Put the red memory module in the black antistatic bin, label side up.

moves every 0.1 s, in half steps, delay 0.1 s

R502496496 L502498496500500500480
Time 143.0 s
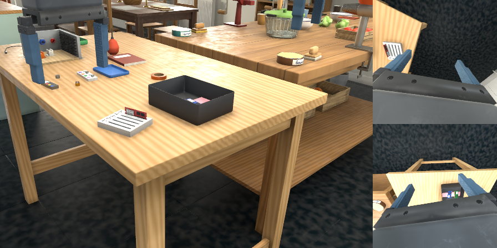C526 R569532447500600500439500421110e693475420 L456543383500600500439500421110e432503259

L502500501502504501500
L502502510506508501500
L506506520513516501500
L507512532518524504500
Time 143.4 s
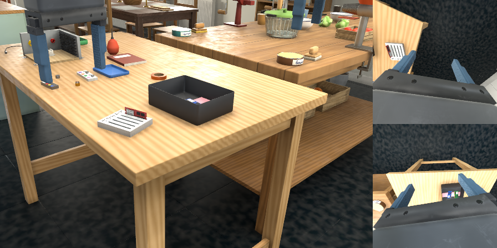C526 R569532447500600500439500421110e693475420 L456544386500600505434503425090e432505260

L510518540520530505500
L509520542522530504500
L509518542522530504500
L509520542522532504500e497534516
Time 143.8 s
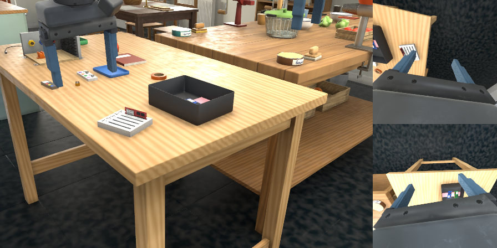C526 R569532447500600500439500421110e693475420 L458549396500598520418511443090e431512262

L511518543524532505500
L509520542524532505500
L509520542522530504500
L510522544522532504500
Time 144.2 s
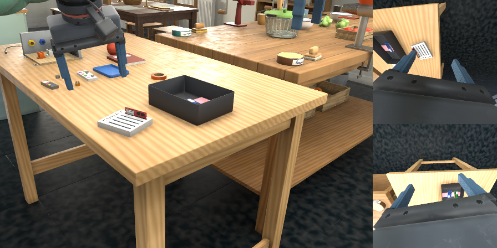C526 R569532447500600500439500421110e693475420 L460554406503593536407516467090e430519263

L509520542522532504500
L510522540524532505500
L510522540524530505500e500548515
L510522540522530504500
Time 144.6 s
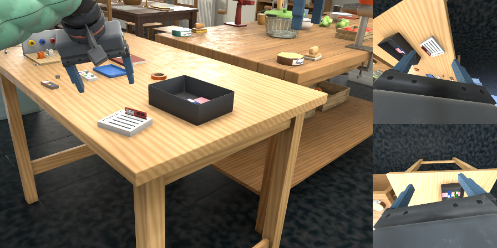C526 R569532447500600500439500421110e693475420 L462560415511586550402516493090e429529265

L510522540522530504500
L509524542522532504500
L508526539522532504500
L509526537522530504500
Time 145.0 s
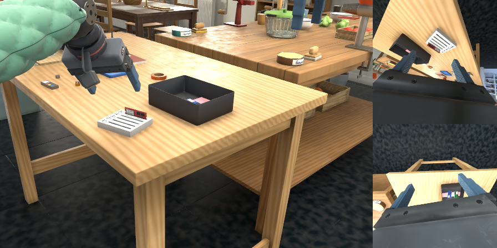C526 R569532447500600500439500421110e693475420 L464565425522578559403513519090e429541269

L509528537524530505500
L509528537524530505500
L508530535522530506500e517562534
L507530532520526505500e519556535
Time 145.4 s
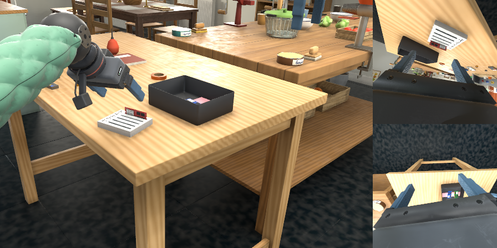C526 R569532447500600500439500421110e693475420 L466572433533568565409504542090e432554273

L508528526514520502500
L507526519
L501516512
L503504503502500501500
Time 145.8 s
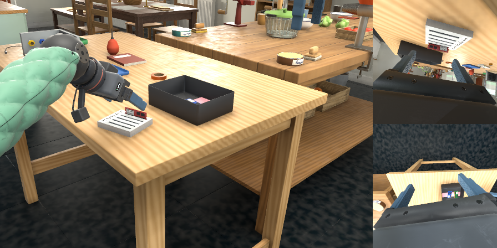C526 R569532447500600500439500421110e693475420 L467578439539564566414500550090e434561277

hold
L502496496500500500500
hold
hold
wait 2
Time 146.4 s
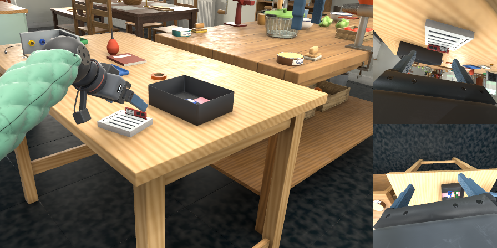C526 R569532447500600500439500421110e693475420 L467578439539564566414500550090e434561277

hold
L501494494
L499492493
hold
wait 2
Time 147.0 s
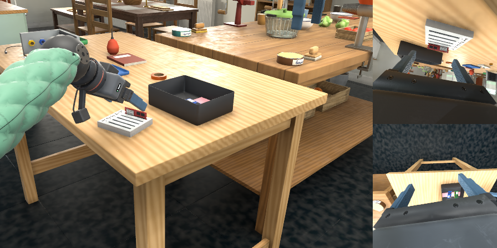C526 R569532447500600500439500421110e693475420 L467578438539564566414500550090e434561277

L504506506
L507514514
L509526524
L508532530
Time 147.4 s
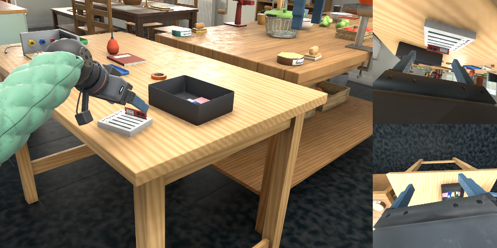C526 R569532447500600500439500421110e693475420 L468582442539564566414500551090e436563280

L510528527
L507520519
L503512512e513506524
L503508508
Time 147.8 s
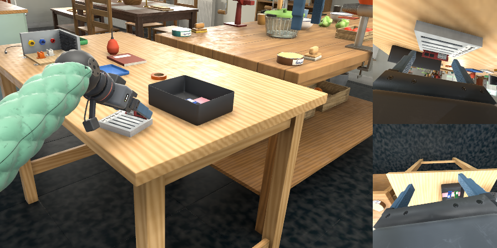C526 R569532447500600500439500421110e693475420 L470587447539564566414500550090e438565285

L503500503
hold
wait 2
L502498496500500500476
hold
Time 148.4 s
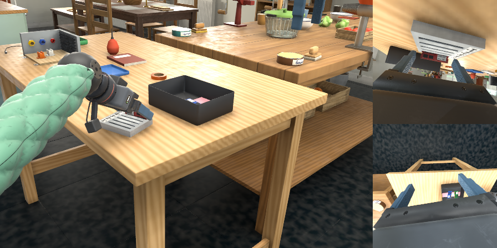C526 R569532447500600500439500421110e693475420 L470588448539564566414500550090e438565285

hold
hold
hold
hold
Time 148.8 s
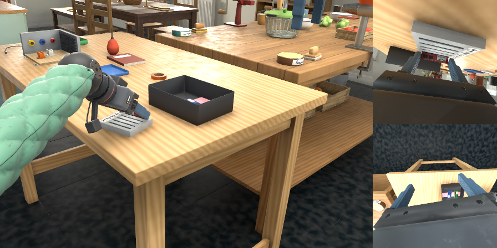C526 R569532447500600500439500421110e693475420 L470588448539564566414500550069e439565285

L499496497500500500496
hold
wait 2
L502486496
L502474496
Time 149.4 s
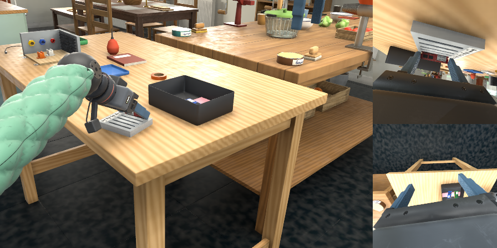C526 R569532447500600500439500421110e693475420 L470588448539564566414500550069e438565285

L501460498499498497500
L503454499498494495500
L503456499492486490500
L504462500486478483500
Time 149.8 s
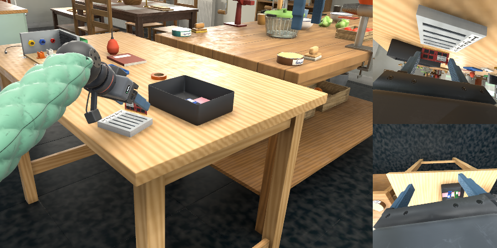C526 R569532447500600500439500421110e693475420 L470580448538564566412504547069e438560286

L507468503485474480500e507472519
L509470504483472479500e508468521
L509472504483472479500
L513476506483474479500
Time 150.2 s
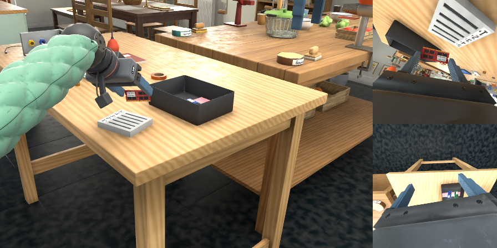C526 R569532447500600500439500421110e693475420 L472574449535567565407523527069e438553288

L515476507484474477500
L518480508484474477500
L517482510485474480500
L517484510485472480500
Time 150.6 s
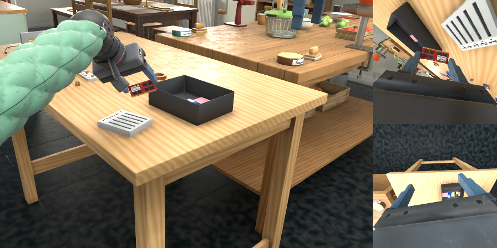C526 R569532447500600500439500421110e693475420 L475570451534569564409540505069e440548292

L519486511483472479500e519482531
L521488512483474479500e521478536
L520490514483474479500
L521494512483472479500
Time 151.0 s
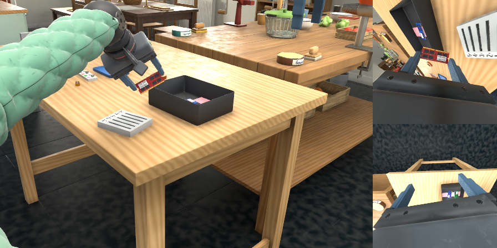C526 R569532447500600500439500421110e693475420 L479568455532572561417553481069e443543297

L522490515485472480500
L521492512485474480500
L521496512485474480500
L523498513484472477500
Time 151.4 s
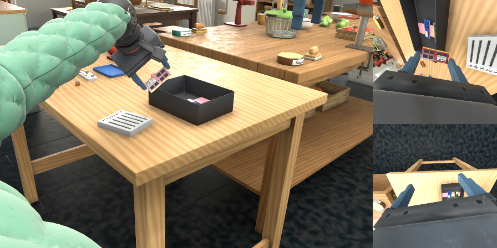C526 R569532447500600500439500421110e693475420 L483567458532574559433561458069e446540302

L521498512484474477500
L521496512483474479500e527492537
L523494513485474480500e527488537
L520494514485472480500
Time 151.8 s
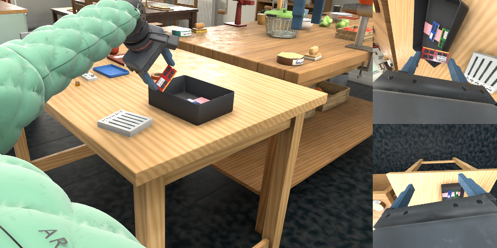C526 R569532447500600500439500421110e693474420 L488567462532577556454564438069e450537307

L521496512483472479500
L523496513483474479500
L518498513485474480500
L523498513486472478500
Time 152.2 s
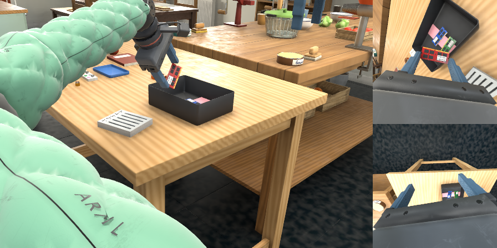C526 R569532447500600500439500421110e693474420 L493567465534578553479561423069e454535312

L521498512484472477500
L521498512484474477500
L522498515483474479500e535500538
L521500512485474480500e532498537
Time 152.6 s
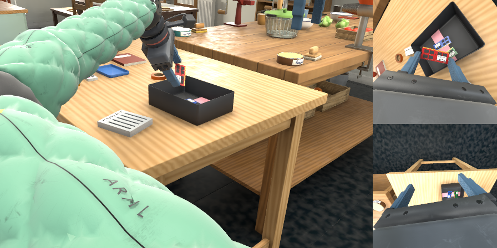C526 R569532447500600500439500421110e693474420 L497568469536579550505552415069e458535316

L521500512485472480500
L521500512485472480500
L521502512483474479500
L521502512484474477500
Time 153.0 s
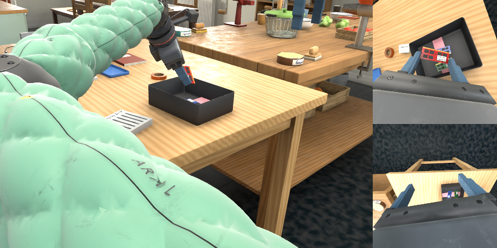C526 R569532447500600500439500421110e693474420 L502569472539579548530538413069e463534321

L521504512486474478500
L518504513485472480500
L519506511483472479500
L521506512483472479500
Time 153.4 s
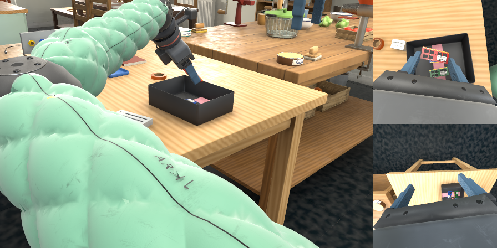C526 R569532447500600500439500421110e693474420 L506571476542578546553521417069e466535324

L516508509485476480500e532512530
L515508507488478483500
L511504505492484488500
L508502502495490491500
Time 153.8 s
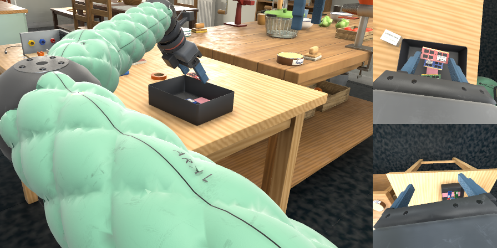C526 R569532447500600500439500421110e693474420 L509573478545577546568504427069e469536327

L503500497495494496500
L502498496498498499500
hold
hold
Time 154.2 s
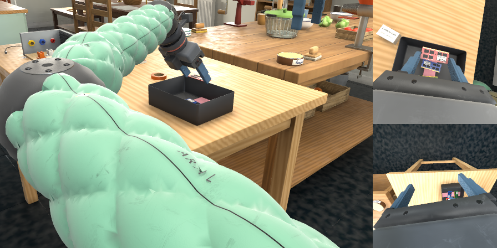C526 R569532447500600500439500421110e693474420 L510574479545577545571500429069e470536327

hold
L503510499
L507528503
L511550510
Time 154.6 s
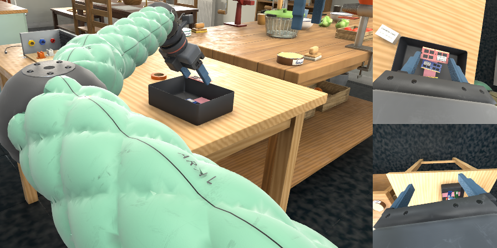C526 R569532447500600500439500421110e693474420 L511577479545577545571500429069e470539328

L512562512e532542526
L510554507501498498500
L506536501
L503518499
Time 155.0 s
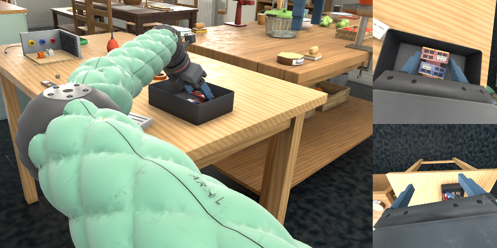C526 R569532447500600500439500421110e693475419 L513589482546576546571500430069e472545330

L502514496
hold
hold
hold
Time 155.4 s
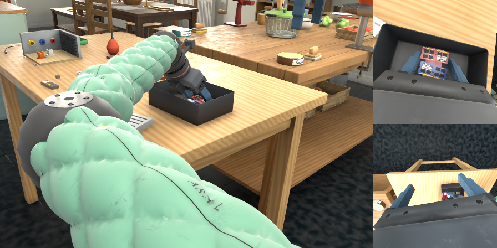C526 R569532447500600500439500421110e693475419 L513591482546576546571500430069e473546330

L502496496500500500521
hold
hold
hold
hold
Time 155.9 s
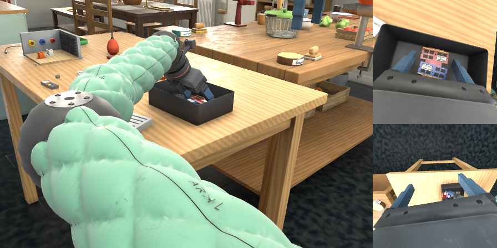C526 R569532447500600500439500421110e693475419 L513591482546576546571500430090e473546330

hold
L500490496
L498476495
L495454491
L491432487
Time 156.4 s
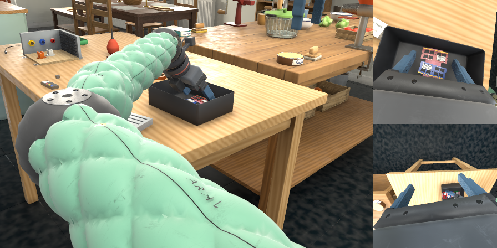C526 R569532447500600500439500421110e693475419 L512587481546576546571499430090e472544329

L484414482e503460503
L481406478
L481406478
L485422480
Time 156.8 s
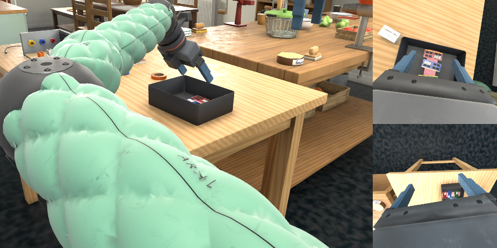C526 R569532447500600500439500421110e693475419 L508568477545576546571500430090e468534326

L490442484
L492458490
L496476494
L500490496
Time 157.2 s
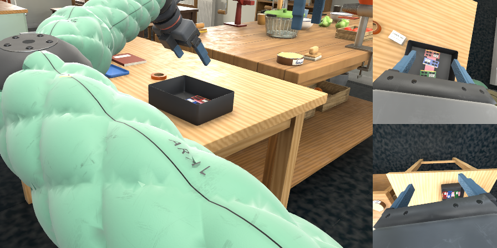C526 R569532447500600500439500421110e693475419 L507559475546576546571500430090e467530324

hold
L500496496
hold
hold
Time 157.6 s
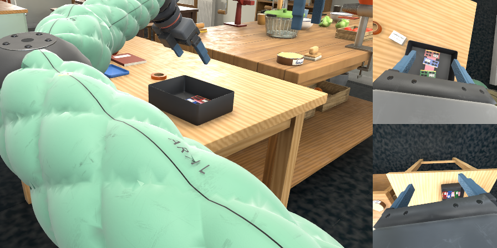C526 R569532447500600500439500421110e693475419 L507559475546576546571500430090e467530324

hold
hold
hold
hold
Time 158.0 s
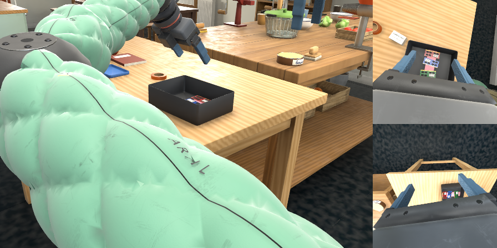C526 R569532447500600500439500421110e693475419 L507559475546576546571500430090e467530324

done
